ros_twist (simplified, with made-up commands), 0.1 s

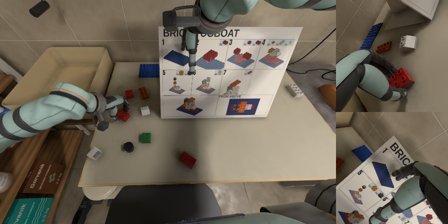R 441 -97 1130, 0 0 -100, 100 0 0, 81, tips 13 -10 103, 18 89 104, 3 90 105. L 420 132 920, 0 0 -100, -83 56 0, 32, tips 13 -14 105, 18 -59 105, 3 -60 105. Base. Camera 145 -8 1336, 54 -7 -84, -11 -99 2

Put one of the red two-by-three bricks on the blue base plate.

right_twist: {linear: {x: 0.000, y: 0.000, z: 0.000}, angular: {x: 0.00, y: 0.00, z: 0.00}}
right_gripper: {position: 0.081}
right_thumb: {thumb_x: 0.000, thumb_y: 0.000, thumb_z: 0.000}
right_index: {index_x: 0.000, index_y: 0.000, index_z: 0.000}
right_middle: {middle_x: 0.000, middle_y: 0.000, middle_z: 0.000}
left_twist: {linear: {x: 0.000, y: 0.000, z: 0.000}, angular: {x: 0.00, y: 0.00, z: 0.00}}
left_gripper: {position: 0.014}
left_thumb: {thumb_x: 0.000, thumb_y: -0.011, thumb_z: 0.000}
left_index: {index_x: 0.000, index_y: 0.014, index_z: 0.000}
left_middle: {middle_x: 0.000, middle_y: 0.015, middle_z: 0.000}
cmd_vel: {linear: {x: 0.000, y: 0.000}, angular: {z: 0.00}}
